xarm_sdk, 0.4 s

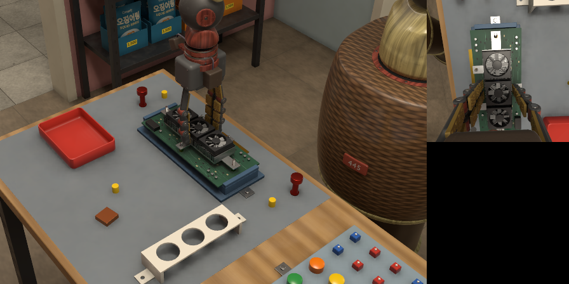R 417 -257 72, 0 0 -100, 99 -10 0, 61. Camera 1139 458 885, -56 -52 -64, -70 71 3
arm.set_servo_cartesian([417.3, -256.8, 71.9, 180.0, 0.0, 84.2])
arm.set_gripper_position(395)

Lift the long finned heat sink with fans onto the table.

arm.set_servo_cartesian([416.5, -256.0, 70.5, 179.9, 0.0, 84.2])
arm.set_gripper_position(299)
